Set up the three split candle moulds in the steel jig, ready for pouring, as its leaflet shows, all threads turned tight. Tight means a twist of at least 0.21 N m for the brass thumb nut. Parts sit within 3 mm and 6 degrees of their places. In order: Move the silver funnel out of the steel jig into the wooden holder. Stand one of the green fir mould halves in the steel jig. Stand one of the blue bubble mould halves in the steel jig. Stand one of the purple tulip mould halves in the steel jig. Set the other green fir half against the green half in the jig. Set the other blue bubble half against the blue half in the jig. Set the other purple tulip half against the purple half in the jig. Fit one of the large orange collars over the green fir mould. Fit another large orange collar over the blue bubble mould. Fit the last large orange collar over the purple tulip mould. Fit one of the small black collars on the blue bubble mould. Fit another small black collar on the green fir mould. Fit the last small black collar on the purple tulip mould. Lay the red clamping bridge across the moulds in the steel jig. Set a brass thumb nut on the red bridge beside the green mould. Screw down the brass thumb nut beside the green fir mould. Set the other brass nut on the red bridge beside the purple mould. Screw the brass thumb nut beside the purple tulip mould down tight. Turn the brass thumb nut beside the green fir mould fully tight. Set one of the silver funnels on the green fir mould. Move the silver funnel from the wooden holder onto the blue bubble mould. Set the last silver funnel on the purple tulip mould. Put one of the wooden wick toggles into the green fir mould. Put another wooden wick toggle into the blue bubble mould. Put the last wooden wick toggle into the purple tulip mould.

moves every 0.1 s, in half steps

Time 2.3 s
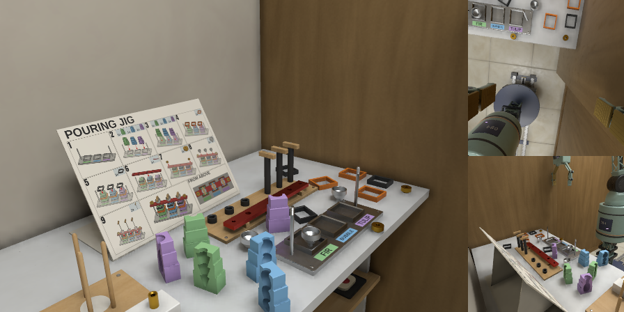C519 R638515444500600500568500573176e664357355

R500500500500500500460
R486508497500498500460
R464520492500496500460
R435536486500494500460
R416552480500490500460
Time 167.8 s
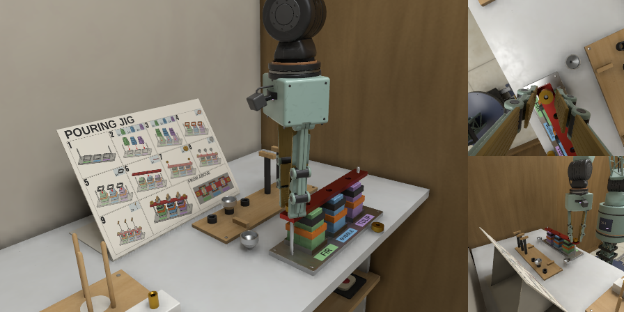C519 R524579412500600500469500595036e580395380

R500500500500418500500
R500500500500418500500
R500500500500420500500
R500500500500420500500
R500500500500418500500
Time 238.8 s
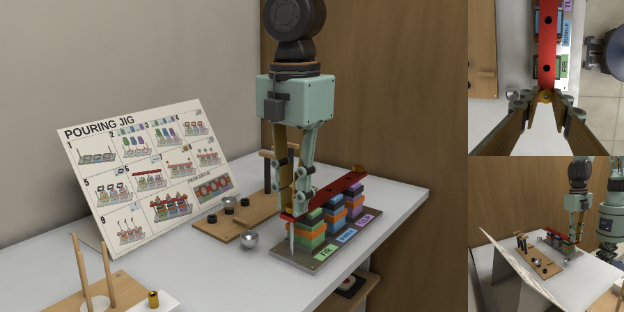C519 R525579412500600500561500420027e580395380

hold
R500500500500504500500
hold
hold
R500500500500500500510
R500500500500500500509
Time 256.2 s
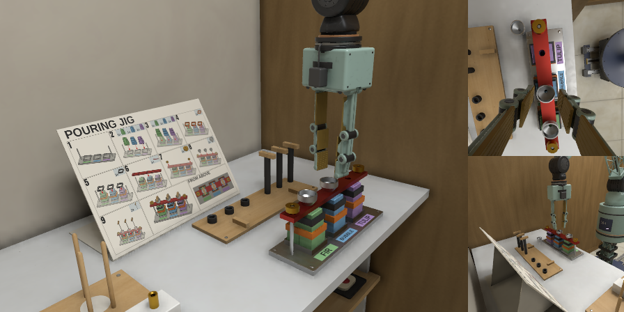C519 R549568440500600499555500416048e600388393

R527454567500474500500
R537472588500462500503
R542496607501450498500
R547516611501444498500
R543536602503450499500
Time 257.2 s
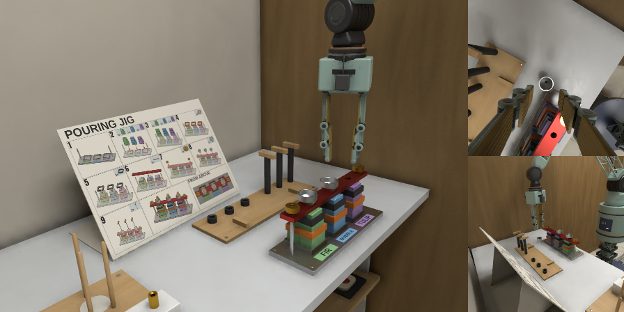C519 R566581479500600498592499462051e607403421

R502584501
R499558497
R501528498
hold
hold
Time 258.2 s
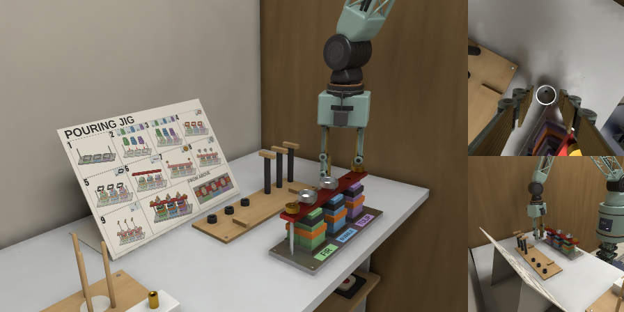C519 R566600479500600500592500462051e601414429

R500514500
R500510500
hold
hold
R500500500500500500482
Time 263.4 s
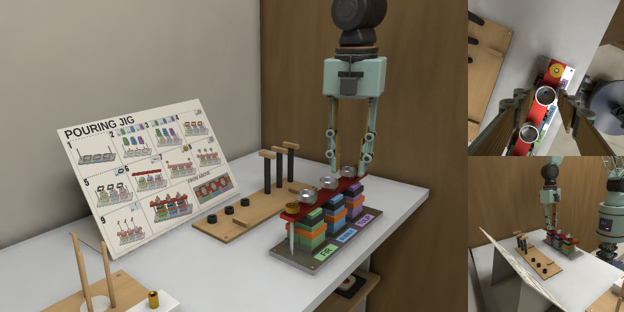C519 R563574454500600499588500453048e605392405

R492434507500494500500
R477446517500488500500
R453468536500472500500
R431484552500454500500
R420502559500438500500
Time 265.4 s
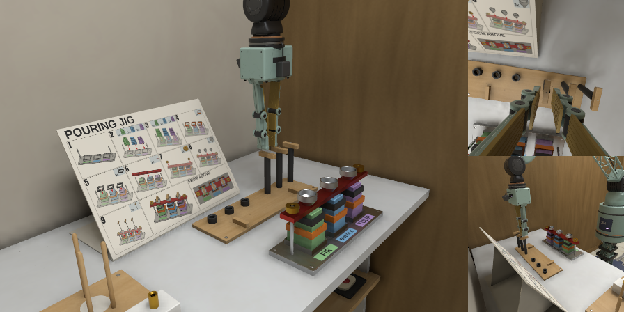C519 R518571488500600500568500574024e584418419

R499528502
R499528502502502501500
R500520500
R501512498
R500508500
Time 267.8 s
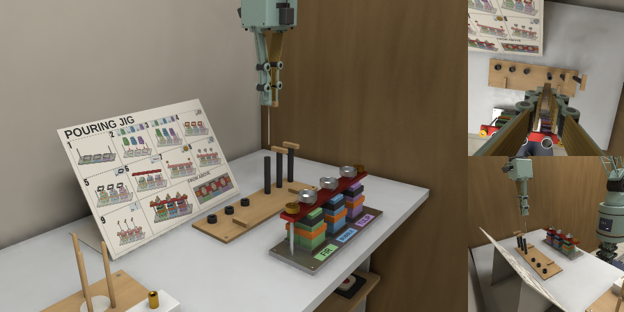C519 R519539482499600501568500573012e593402408

R521474411
R525494395
R527506387
R528516385
R526518384
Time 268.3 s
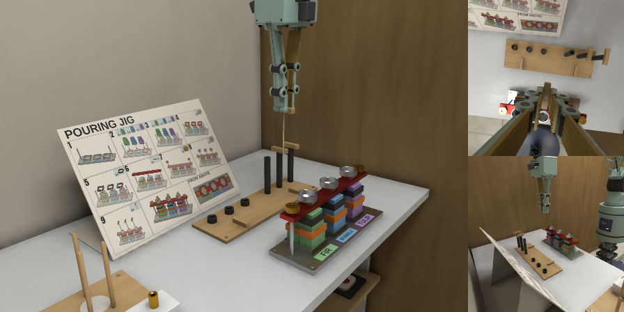C519 R526539454499600502568499573012e599387390

R525518386
R527518387
R526518393
R522516405
R515516431
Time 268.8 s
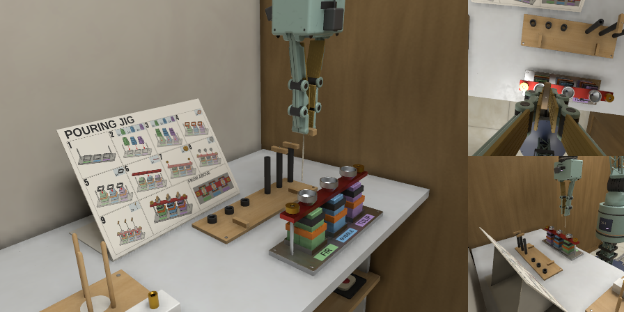C519 R532543426499600502568499573012e603378375

R510514456
R505510482
hold
R500500500
hold
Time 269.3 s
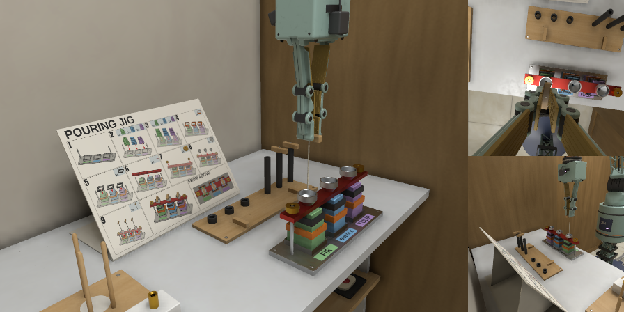C519 R533545422500600500568500573012e603378373

R500502500
R498510499
R498518499
R500526500
R500528500
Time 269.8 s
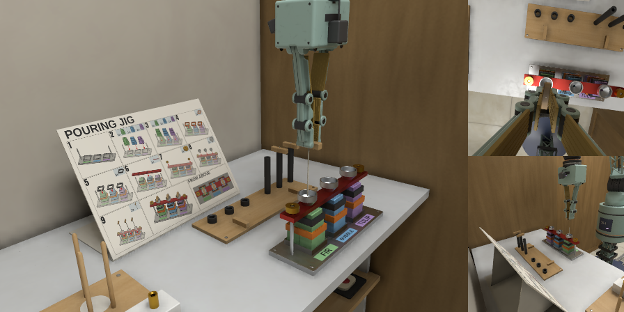C519 R533549422500600500568500573012e601379375

R500528500500500500500
R500526500
R500532500
R500540500
R500552500
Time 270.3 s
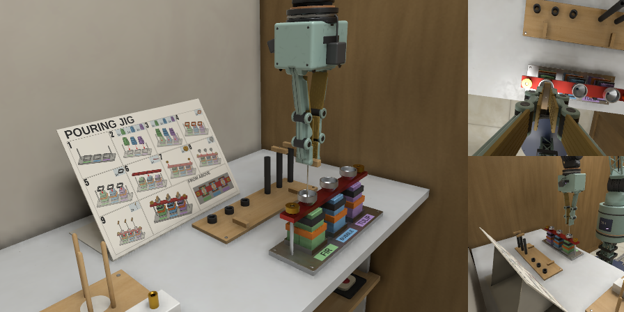C519 R533559422500600500568500573012e596383378

R501558498
R500558500
R500548500
R500532500
R500518500
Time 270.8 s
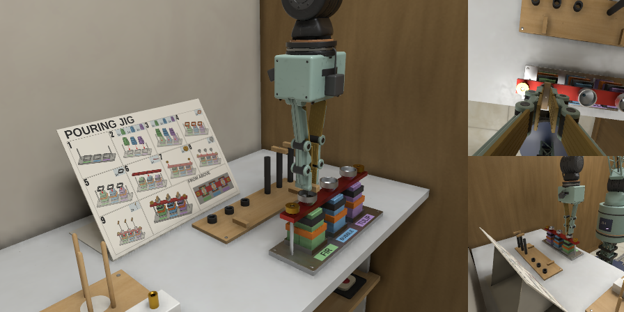C519 R533571422500600500568500573012e589390383

R500508500
hold
hold
hold
R502504501
R502508501
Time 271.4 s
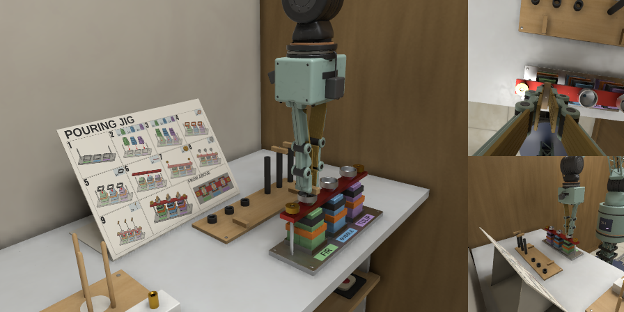C519 R533572422500600500568500573012e589390383

R502510501
R500506500
R500504500
hold
hold
R500500500
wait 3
R500500500500500500510
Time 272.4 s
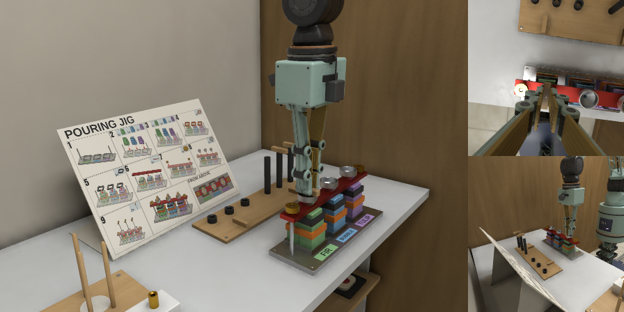C519 R533573422500600500568500573012e588391384

R500500500500500500509
hold
hold
hold
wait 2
R500496500
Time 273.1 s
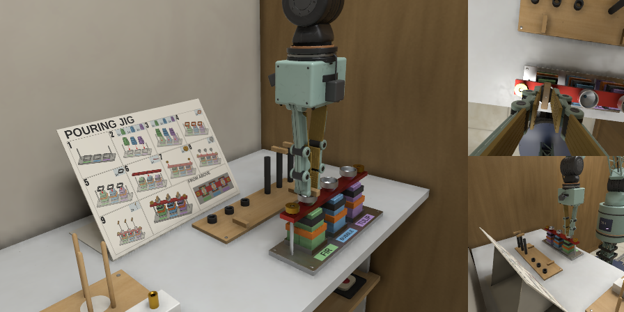C519 R533573422500600500568500573021e588391384

R499476502
R500454509
R498448533
R496458562
R491480593
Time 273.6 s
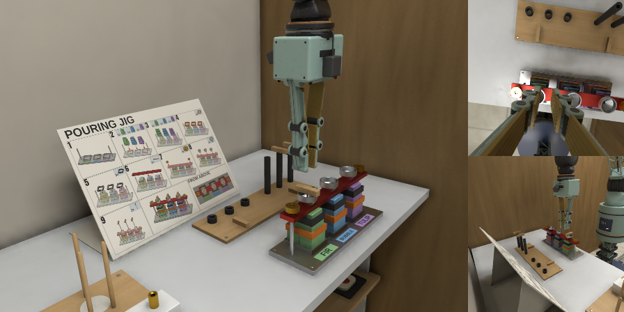C519 R533562431500600500568500573021e593387384

R489498612
R489512626
R491514627503500499503
R490516629
R489516626
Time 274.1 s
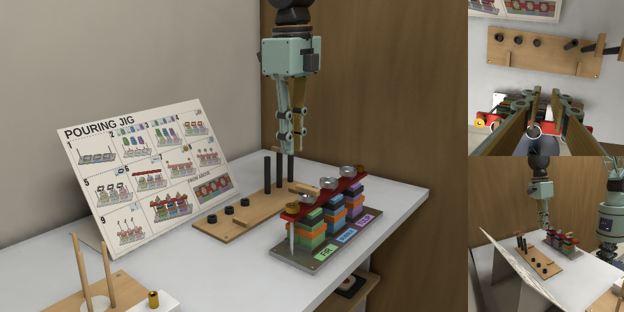C519 R530565464501600498568501573024e592399402

R489516626
R490516624
R491516618
R492516607
R493514580
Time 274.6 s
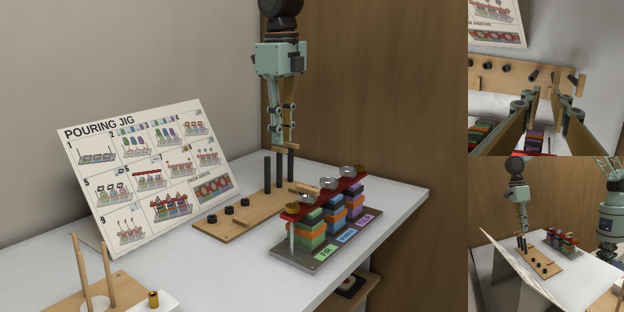C519 R528568494501600498568501573024e590415421

R495514552
R496510525
R500504509
R500502500504500502500
hold
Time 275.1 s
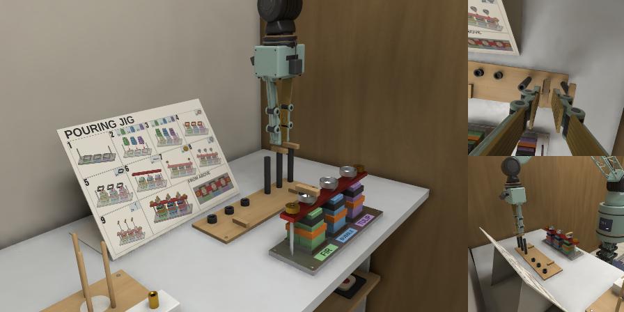C519 R527570499500600500568500573024e590419424

R500502500
R500514500
R500528500
R500532500
R500522500
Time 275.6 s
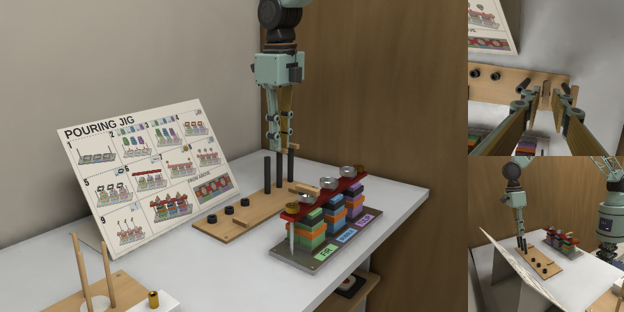C519 R527575499500600500568500573024e589421425

R500510500
R500504500
R500502500
R500500500500500500484
hold
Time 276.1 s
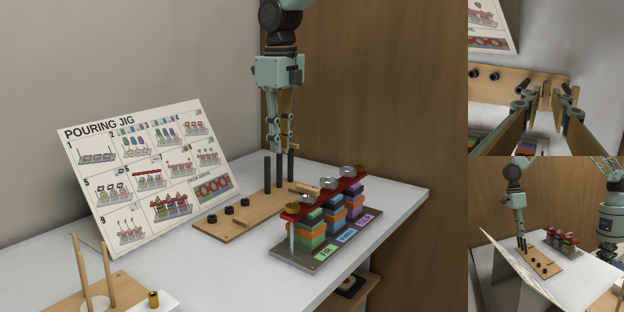C519 R527576498500600500568500573022e588421426

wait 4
R500500500500500500495
hold
hold
R500470500
R500436500
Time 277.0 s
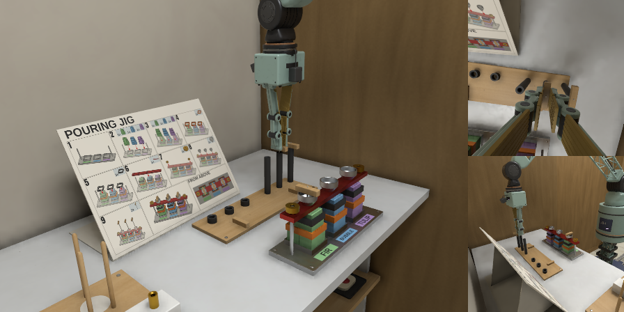C519 R527572499500600500568500573012e589420425

R500398500
R500386500
R503382495
R503394490
R509416471
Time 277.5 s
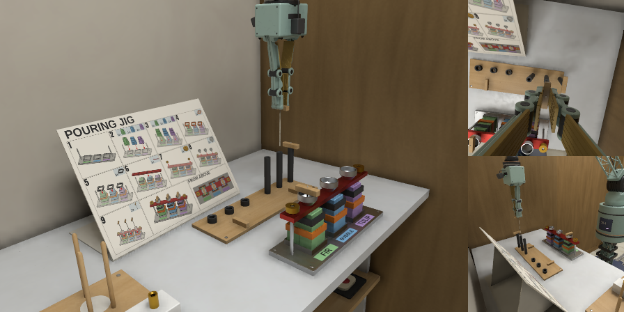C519 R528543497499600501568500573012e596407417

R518440446
R528464418
R537484397
R539504385
R542514380
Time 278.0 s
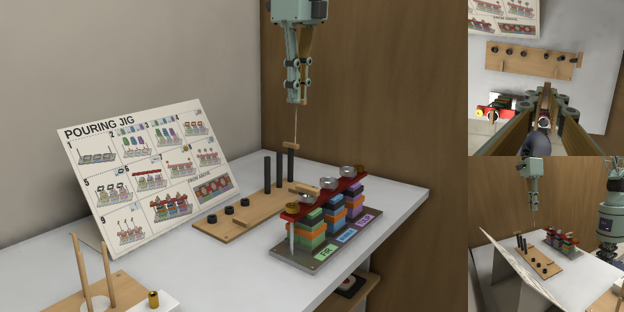C519 R535537475499600502568499573012e604390400

R542520380
R542522380
R539522385
R535520396
R528518422
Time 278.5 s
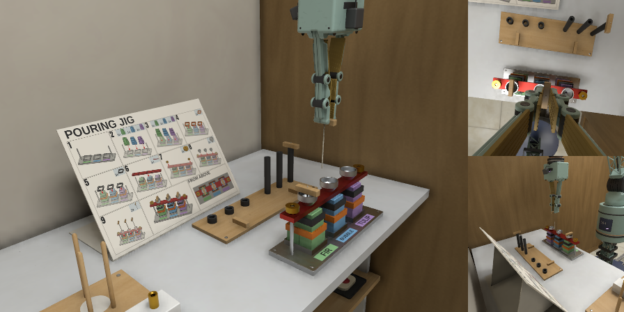C519 R547543442499600502568499573012e610378383

R518516450
R508510477
hold
R500500500
hold
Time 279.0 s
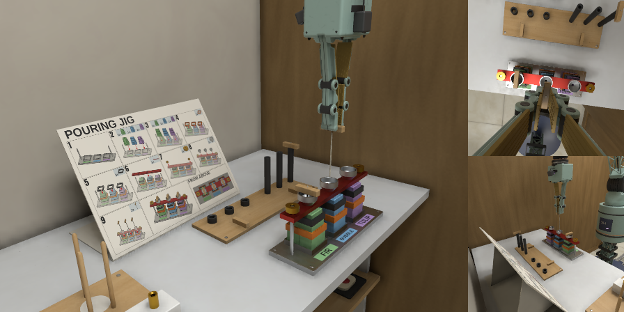C519 R548545438500600500568500573012e611377381

R500502500
R500510500
R500518500
R500526500
R500528500
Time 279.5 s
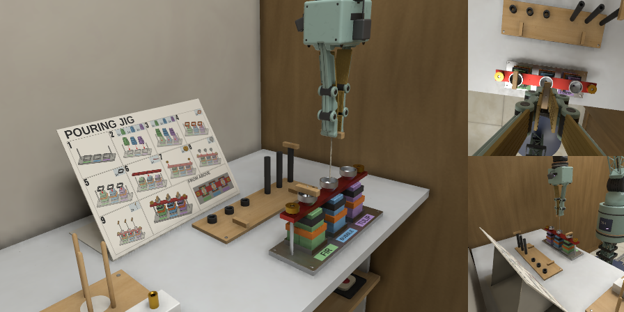C519 R548549438500600500568500573012e609379383

R500528500
R500526500
R500532500
R500540500
R500552500
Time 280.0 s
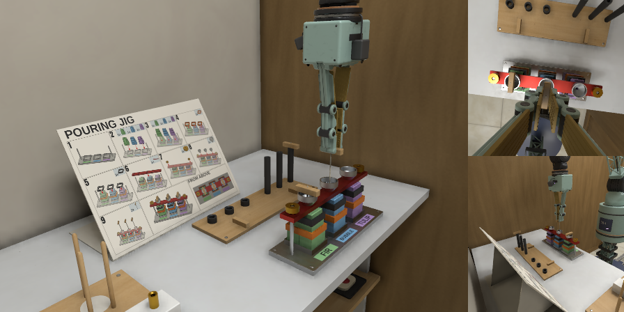C519 R548558438500600500568500573012e605382387

R500558500
R500558500
R500548500
R500532500
R500520500
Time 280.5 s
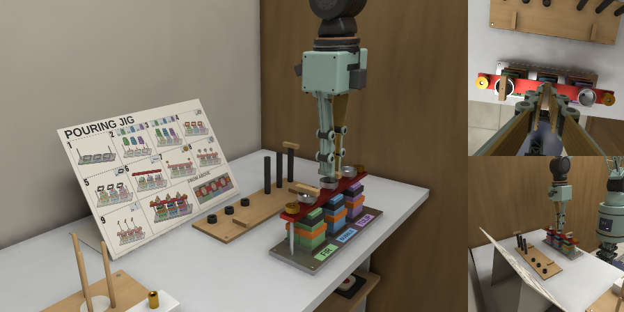C519 R548571438500600500568500573012e598389392

hold
hold
hold
hold
R502506501
R502510501
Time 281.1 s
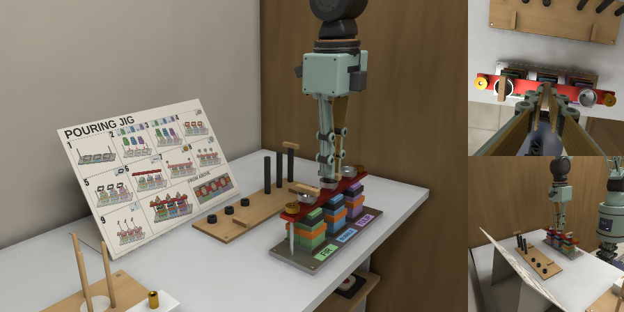C519 R549572438500600500568500573012e598390393

R500510500
R500506500
R500504500
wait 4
R500504500
hold
hold
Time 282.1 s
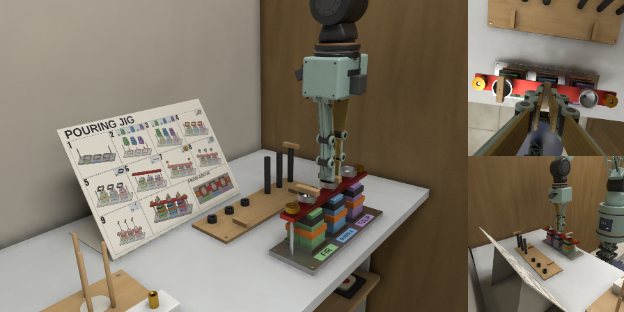C519 R549573438500600500568500573012e597390394

R500500500
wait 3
R500500500500500500510
R500500500500500500509
hold
hold
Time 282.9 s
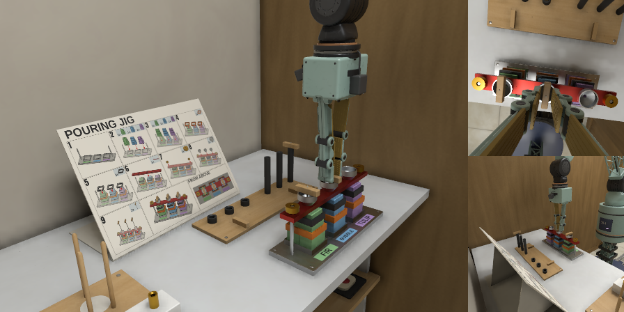C519 R549573438500600500568500573021e597390394

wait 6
R500498500
hold
hold
hold
R499482502
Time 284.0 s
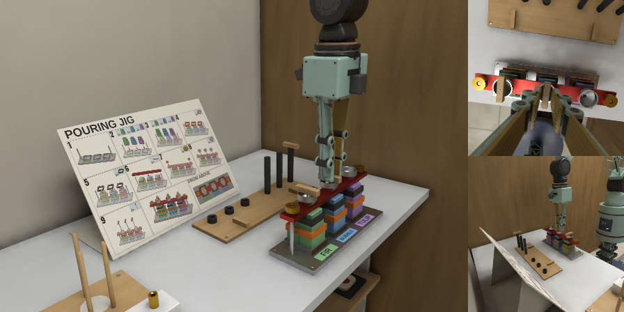C519 R549573438500600500568500573021e597390394

R499466511
R494462536
R488472564
R485486592
R482494609500500500503
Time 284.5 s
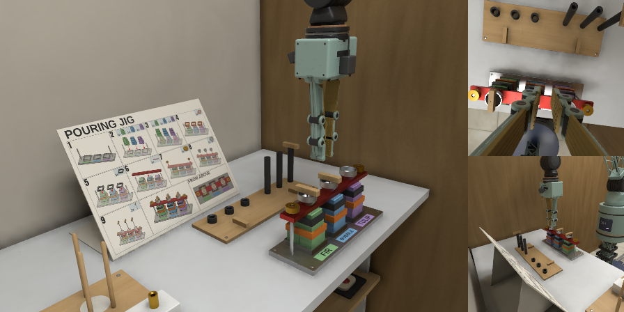C519 R546565453500600500568500573021e600390397

R481502619
R479502618
R479500618
R481502619
R481502619
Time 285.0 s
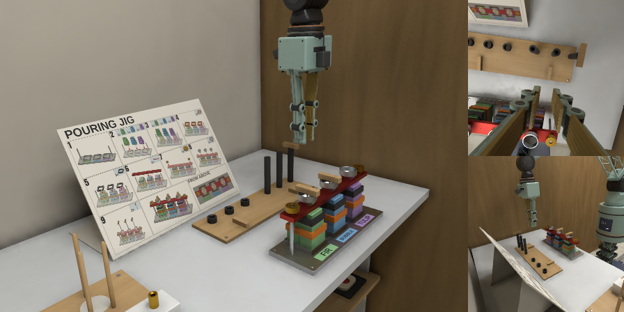C519 R541565485501600498568501573024e598403414

R480504617
R481508608
R484514593
R489524562
R494528533
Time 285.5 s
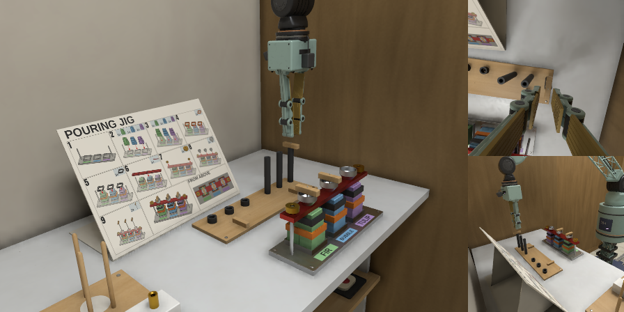C519 R537568508501600498568501573024e596419429

R498520512
hold
hold
hold
R500518500
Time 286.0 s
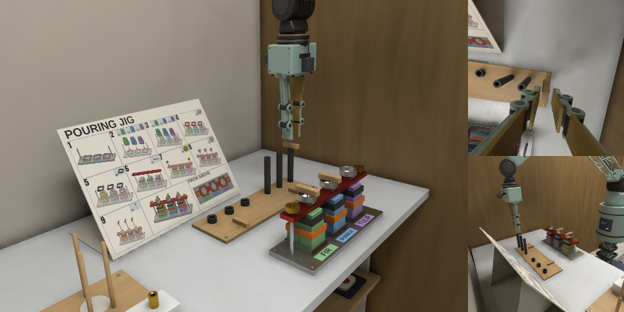C519 R537570509500600500568500573024e595420430

R500530500
R500532500
R498520499
R497510501
R499506502
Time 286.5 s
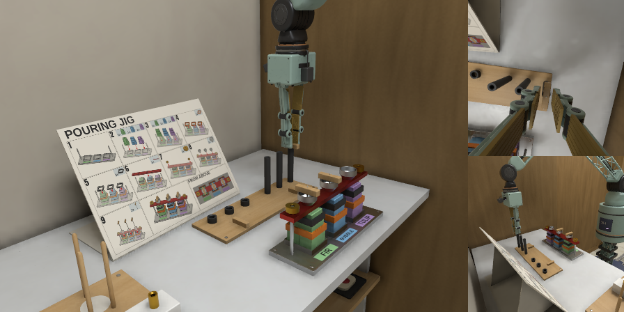C519 R537576509500600500568500573024e594423431

hold
R500500500500500500484
hold
hold
hold
hold
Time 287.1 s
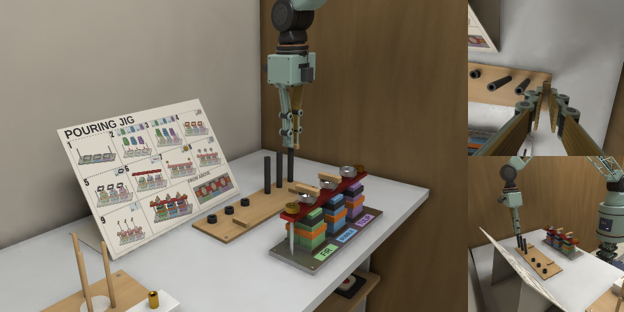C519 R537576509500600500568500573012e594423432

hold
hold
R500500500500500500495
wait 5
R500474500
R500442500
R501406498
R501392498
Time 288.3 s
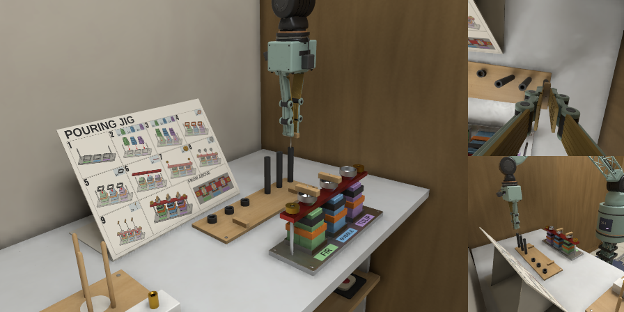C519 R537565509500600501568500573012e596417428

R502390496
R504402493
R513426475
R524448452
R537472422
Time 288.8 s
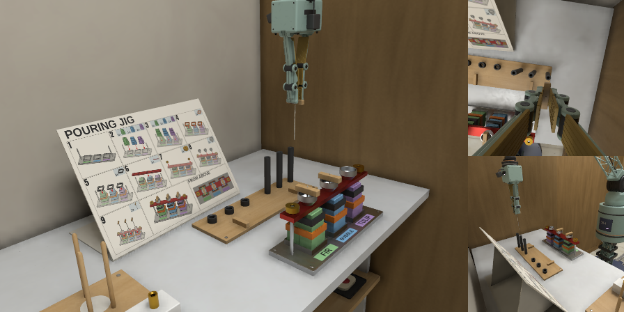C519 R539542503500600501568500573012e603404418

R548490403
R553502392
R552506392
R552510392
R553510392495500497500
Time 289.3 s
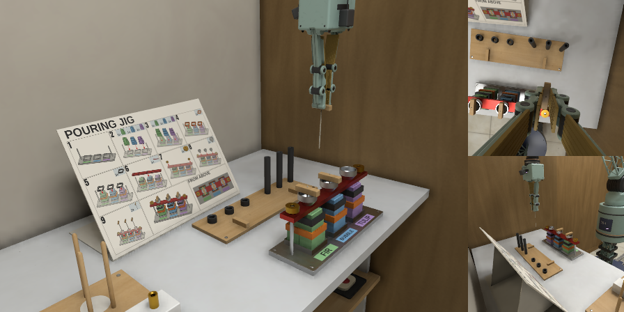C519 R553542476499600502568499573012e612386400

R551508398
R544508410
R532510433
R520510459
R510508481
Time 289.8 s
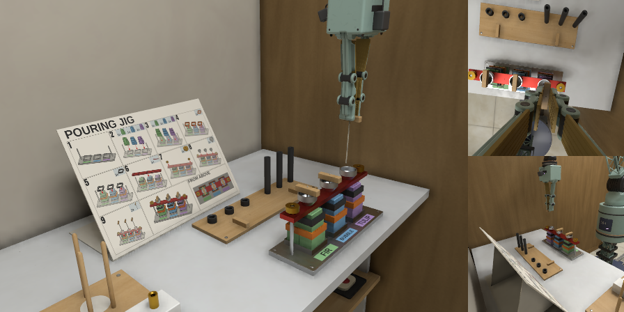C519 R563544455499600502568499573012e618377389

R503504495
hold
hold
R500510500
R500518500
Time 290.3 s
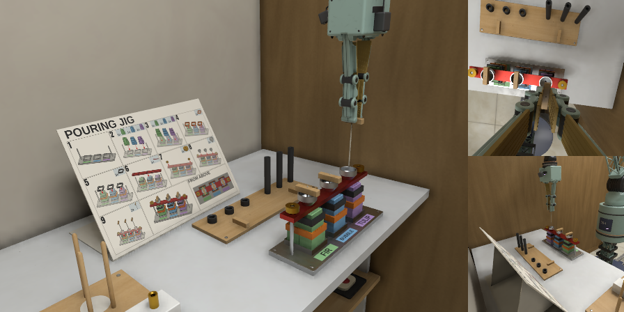C519 R563546454500600500568500573012e618378390

R498526499
R500528500
R500528500
R500526500
R500532500
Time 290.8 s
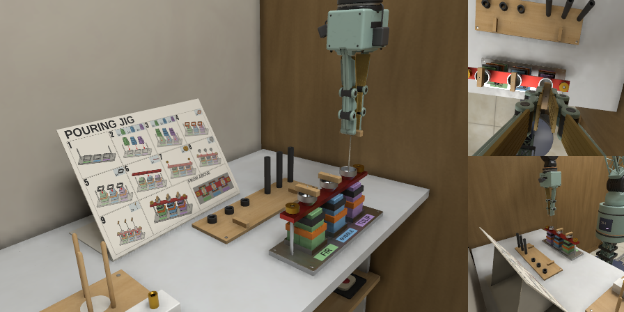C519 R563553454500600500568500573012e615381393

R500540500
R500552500
R500558500
R500558500
R500548500
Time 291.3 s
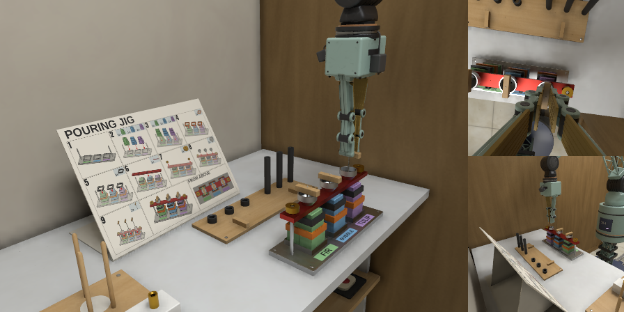C519 R563567454500600500568500573012e609388400

R500532500
R500518500
R501506498
hold
R500500500
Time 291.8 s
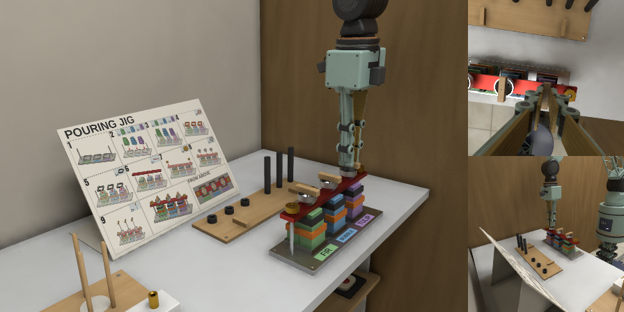C519 R563571454500600500568500573012e607390402

hold
R500502500
R500506500
R501510503
R501510503
R500506500
